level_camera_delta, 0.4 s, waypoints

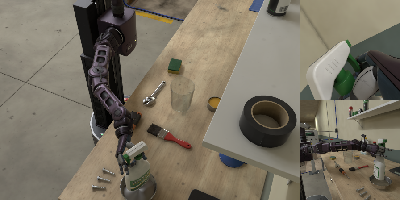R -53 929 528, 68 29 -67, -67 -10 -73, 49, tips 11 0 104, 18 88 105, 4 35 88, -9 34 90, -23 86 87. Camera 1187, -1 75 66, 100 1 0

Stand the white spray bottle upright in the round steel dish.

R499513495496500497486t502515501i500500500m500497497r502492493l500501500
